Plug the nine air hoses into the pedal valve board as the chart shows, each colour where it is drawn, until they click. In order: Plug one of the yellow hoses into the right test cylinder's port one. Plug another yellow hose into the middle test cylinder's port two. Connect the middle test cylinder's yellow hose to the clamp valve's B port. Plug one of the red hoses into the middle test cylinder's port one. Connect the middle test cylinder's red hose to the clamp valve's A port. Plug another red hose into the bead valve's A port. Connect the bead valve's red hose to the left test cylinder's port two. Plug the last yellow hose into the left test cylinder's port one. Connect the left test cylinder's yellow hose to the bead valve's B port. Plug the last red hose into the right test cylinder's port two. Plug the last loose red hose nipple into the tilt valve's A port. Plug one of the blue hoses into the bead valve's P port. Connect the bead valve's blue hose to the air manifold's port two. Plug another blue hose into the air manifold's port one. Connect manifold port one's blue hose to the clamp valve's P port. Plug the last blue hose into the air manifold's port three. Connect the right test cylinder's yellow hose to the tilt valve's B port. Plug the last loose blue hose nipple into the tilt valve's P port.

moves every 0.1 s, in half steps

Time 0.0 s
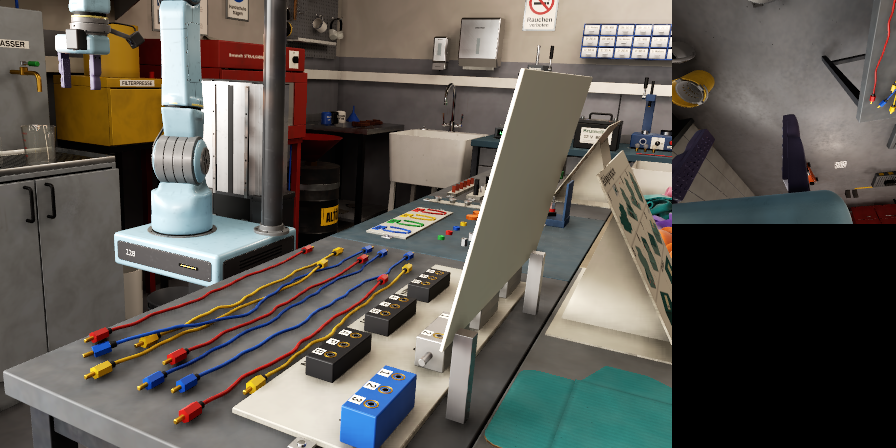C514 R387517537500600501587501451072e409457615

hold
B500500503
B500500510
B500500520
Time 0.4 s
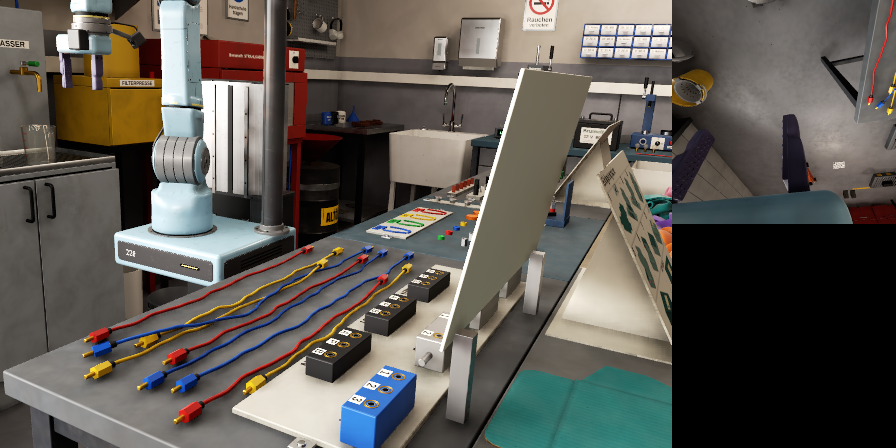C514 R389517536500600501588501453072e409457615

B500500530
B500500540
B500500549
B500500557
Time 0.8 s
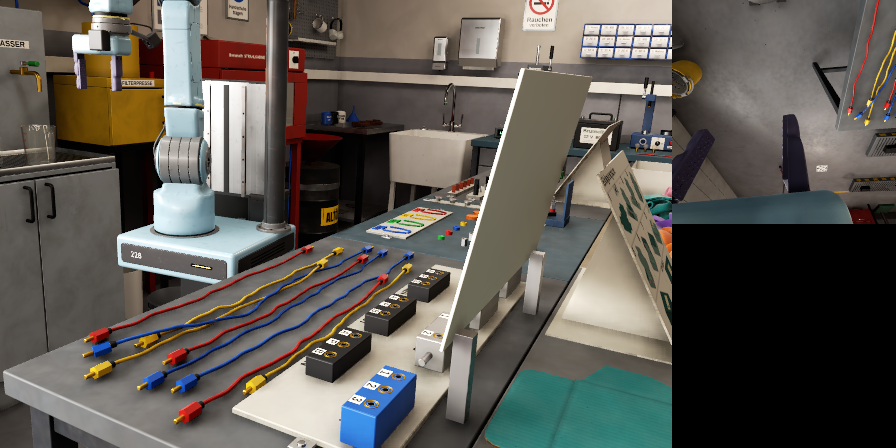C514 R400517533500600501593501464072e410457614

B500500564
B500500569
B500500574
B500500578
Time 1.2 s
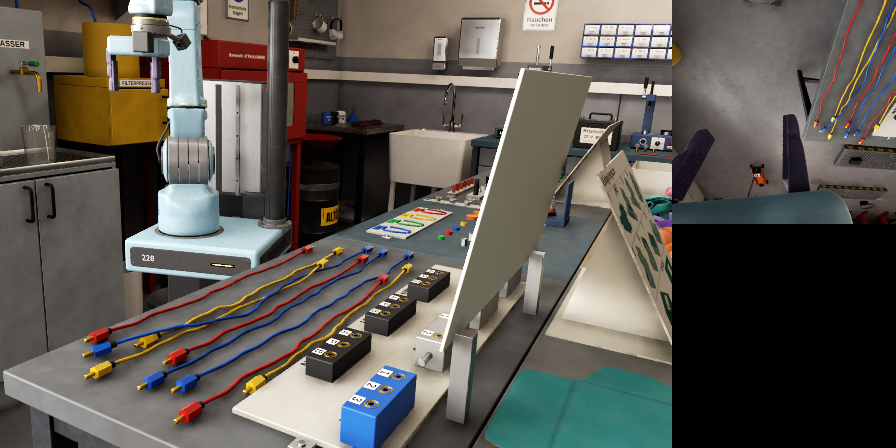C514 R419517532499600501599501485072e411457612

B500500579
B500500582
B500500580
B500500579
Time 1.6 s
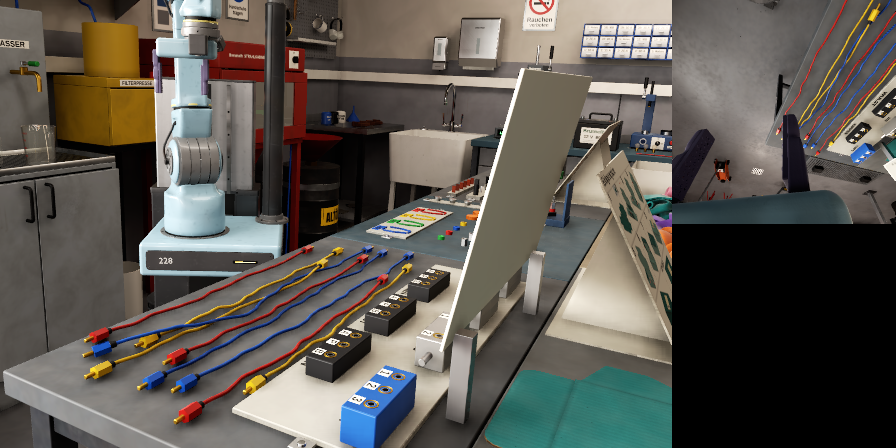C514 R441517535499600500600501509072e414457611

B500500574
B500500572
B500500567
B500500560
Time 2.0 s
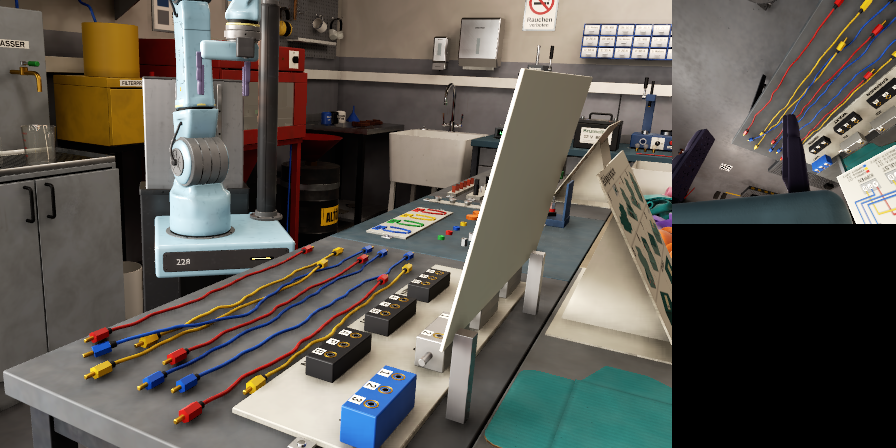C514 R458517541499600500595501530072e416457611

B500500552
B500500544
B500500534
B500500525
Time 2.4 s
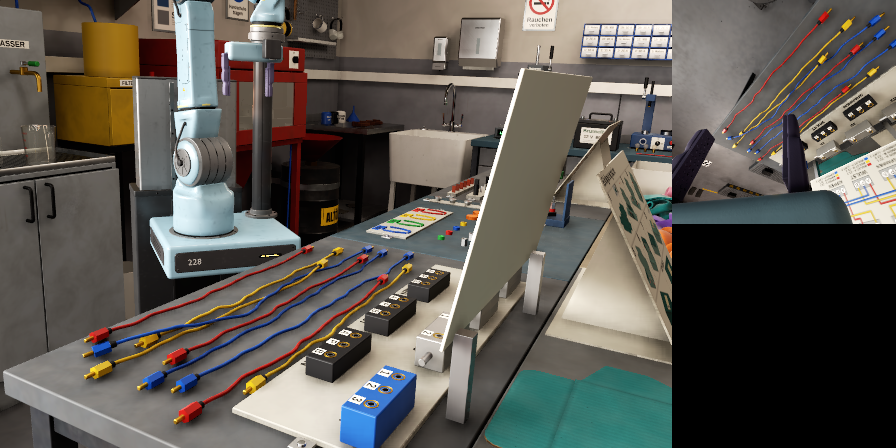C514 R468517547499600500591501541072e418457611

B500500515
hold
hold
R517514498496486498460 B500500500
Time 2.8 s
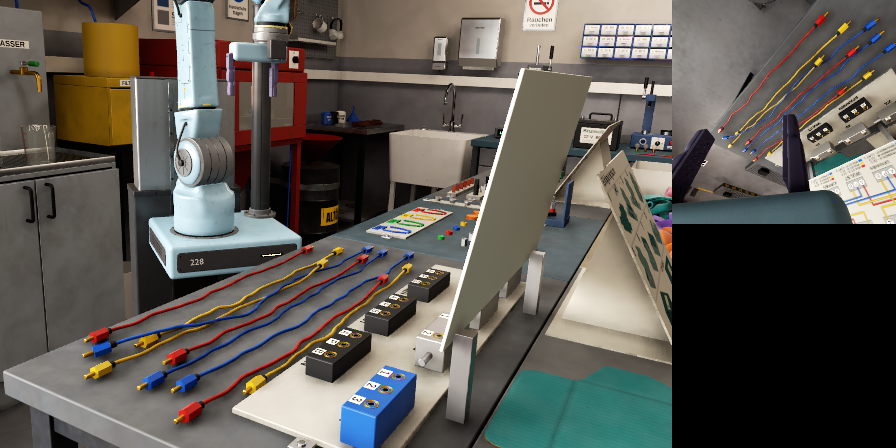C514 R469517548500600500590501544072e418457611

R537530495495470497460
R552544492493458496460
R560552489490450493463
R565556490491446491500
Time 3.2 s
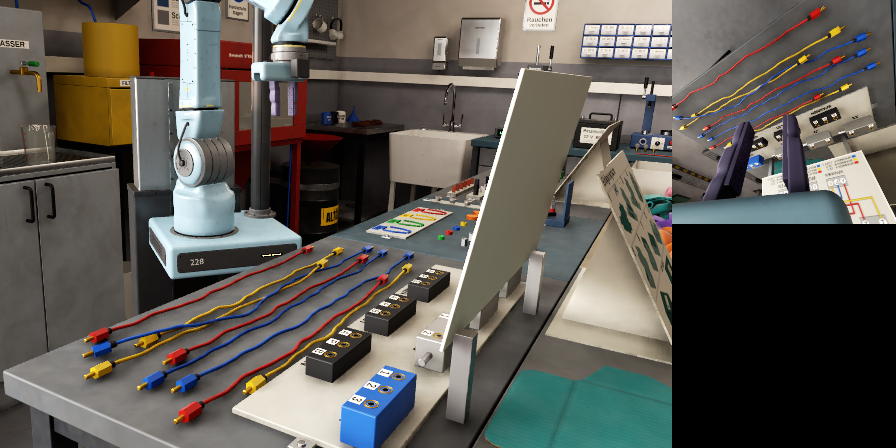C514 R481527546504600495570501571022e423456607

R567556491491446491500
R569556490492444489500
R567556491493444487500
R567558489495444488500
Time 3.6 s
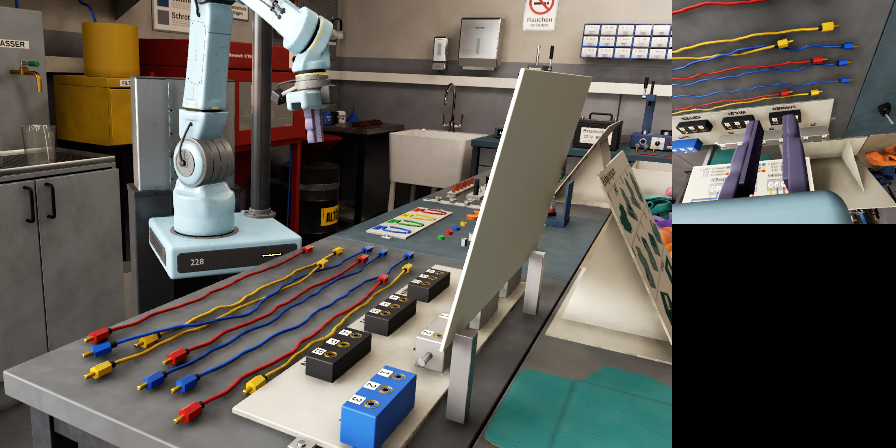C514 R495539544515599494536500593020e432457600

R567558489496444486500
R567556486496446486500
R567556486498446487500
R566556488500444487500
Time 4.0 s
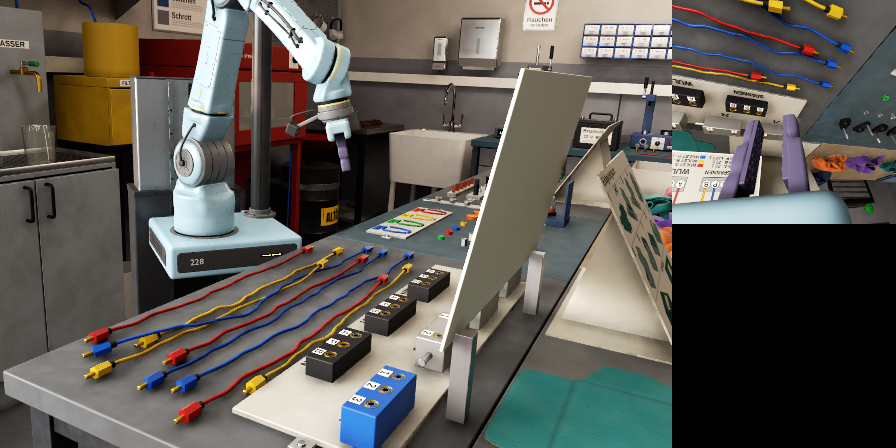C514 R510552541524597501495500600020e444460591

R566556488501444485500
R565554485502446488500
R567558486504444488500
R564560487505446487500
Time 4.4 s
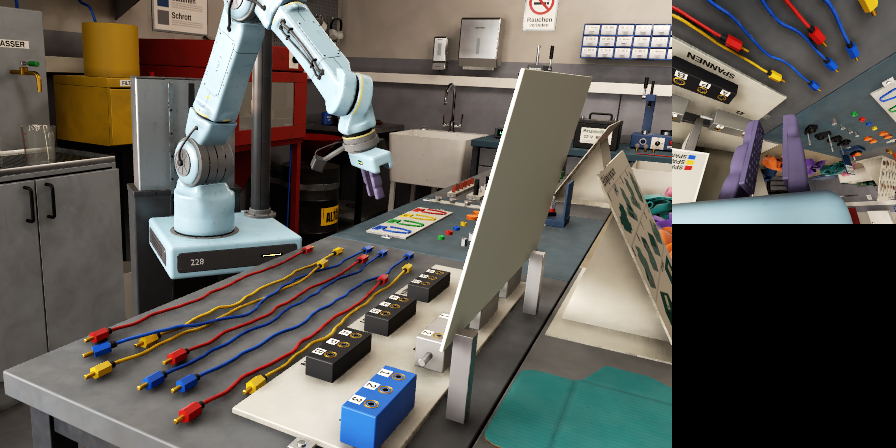C514 R524564539529594515455500589020e456467576

R561562488507444488500
R556568489508444489500
R547574493507446490500
R532580499509446491500
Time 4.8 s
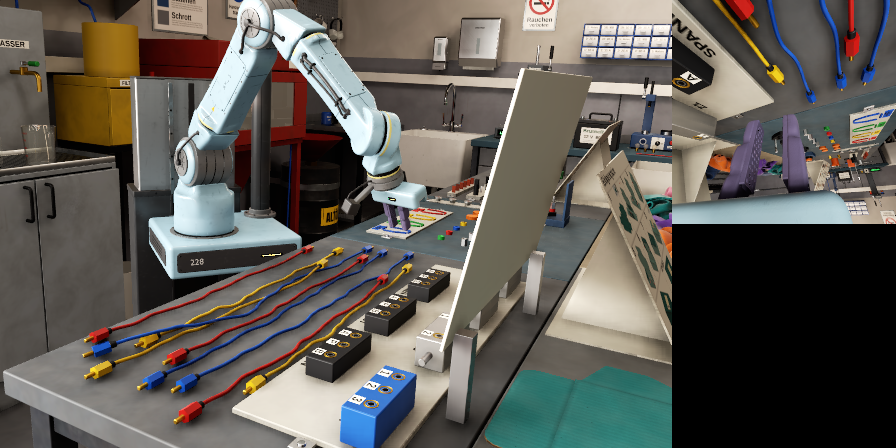C514 R535579537526591532423500564020e467480559

R521582502509448491500
R512574504507462495500
R506556506504480497500e523540474
R502532505
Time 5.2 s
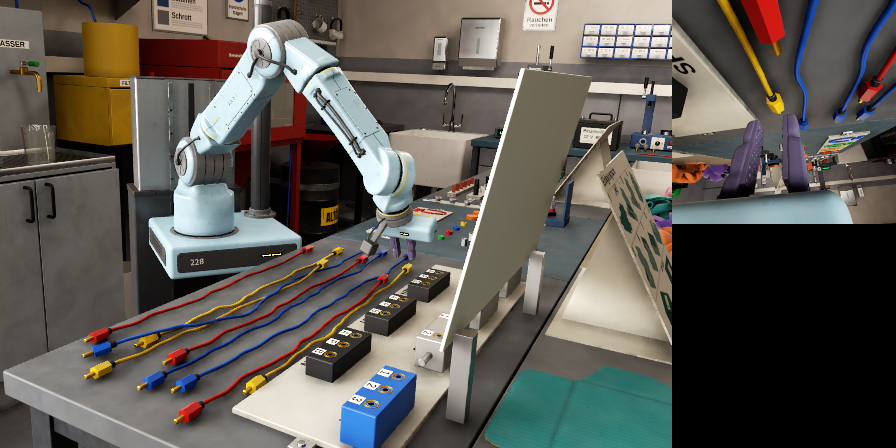C514 R537593538520588542410500543020e473493547

hold
hold
R500500500500500500500
R502504501
